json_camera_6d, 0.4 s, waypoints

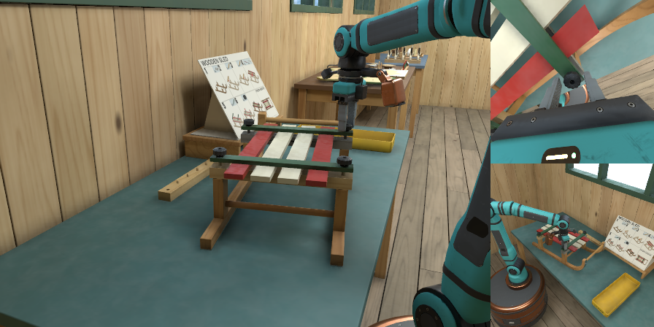R 283 -109 1188, 0 95 33, 62 -25 74, 44. Camera 482, 0 -95 -33
{"arm": {"position": [0.283, -0.109, 1.188], "rotation": [-0.783, -0.206, 0.587, 0.622, -0.254, 0.741], "gripper": 0.044}}

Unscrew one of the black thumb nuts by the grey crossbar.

{"arm": {"position": [0.283, -0.109, 1.188], "rotation": [-0.767, -0.211, 0.606, 0.642, -0.251, 0.725], "gripper": 0.004}}
